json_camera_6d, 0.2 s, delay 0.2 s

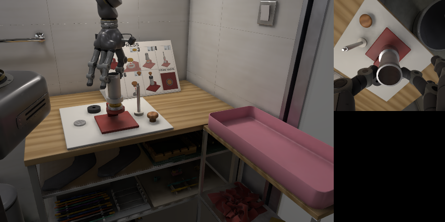R -205 -135 1000, -1 92 40, -46 35 -82, 43, tips 0 -34 176, 30 94 177, 0 32 178, -30 95 176. Base. Camera 497, 2 -92 -40
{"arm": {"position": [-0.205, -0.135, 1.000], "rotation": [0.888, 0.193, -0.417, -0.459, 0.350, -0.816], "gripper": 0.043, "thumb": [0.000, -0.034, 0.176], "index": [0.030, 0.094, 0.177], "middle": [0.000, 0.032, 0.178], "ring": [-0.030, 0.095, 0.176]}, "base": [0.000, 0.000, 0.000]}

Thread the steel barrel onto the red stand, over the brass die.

{"arm": {"position": [-0.204, -0.127, 1.003], "rotation": [0.888, 0.193, -0.418, -0.460, 0.350, -0.816], "gripper": 0.028, "thumb": [0.000, -0.013, 0.169], "index": [0.030, 0.095, 0.176], "middle": [0.000, -0.001, 0.166], "ring": [-0.030, 0.094, 0.177]}, "base": [0.000, 0.000, 0.000]}
